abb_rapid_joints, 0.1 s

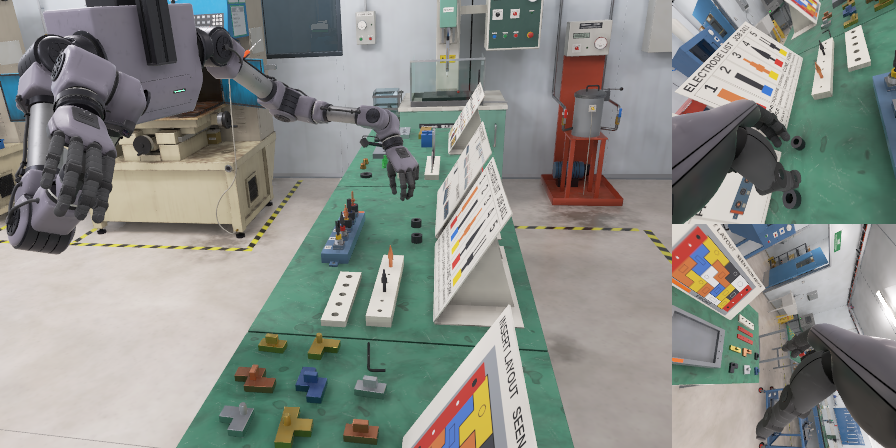R joints 25 32 122 -7 -104 -2, 483 -506 443, 2 -57 -82, 96 -23 19, 96, tips 15 -12 123, 26 105 124, 5 106 125, -16 106 122, -40 102 103. L joints -2 54 88 79 -58 -42, 448 520 132, 0 -1 -100, -84 55 -1, 44, tips 15 -17 124, 23 -76 125, 5 -76 125, -11 -40 66, -27 -38 59. Torso joints 613. Base. Camera 1120 -871 666, -51 78 -38, 85 53 -6
T_ROB_R: MoveAbsJ [25.1,32.0,122.0,-6.7,-103.7,-1.5], vmax, fine, tool0;
T_ROB_R: g_MoveTo 96.0;
T_ROB_R: Set_thumb [15.0,-12.0,123.1];
T_ROB_R: Set_index [25.9,105.4,124.4];
T_ROB_R: Set_middle [5.0,106.2,125.3];
T_ROB_R: Set_ring [-16.1,106.2,121.7];
T_ROB_R: Set_little [-39.7,102.0,103.2];
T_ROB_L: MoveAbsJ [-1.8,54.3,88.4,78.7,-57.6,-42.3], vmax, fine, tool0;
T_ROB_L: g_MoveTo 44.3;
T_ROB_L: Set_thumb [14.9,-17.0,124.1];
T_ROB_L: Set_index [23.1,-76.4,125.3];
T_ROB_L: Set_middle [5.0,-76.3,125.5];
T_ROB_L: Set_ring [-11.3,-40.1,65.7];
T_ROB_L: Set_little [-27.1,-37.7,59.1];
Set_torso [613.1];
Set_base [0.0,0.0,0.0];

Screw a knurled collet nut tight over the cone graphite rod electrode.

T_ROB_L: MoveAbsJ [5.4,50.0,75.5,76.3,-58.1,-47.6], vmax, fine, tool0;
T_ROB_L: Set_thumb [14.6,-16.8,124.2];
T_ROB_L: Set_index [23.1,-76.9,125.3];
T_ROB_L: Set_ring [-11.4,-40.1,65.7];
T_ROB_L: Set_little [-27.3,-37.6,59.2];
Set_base [0.1,0.1,0.0];
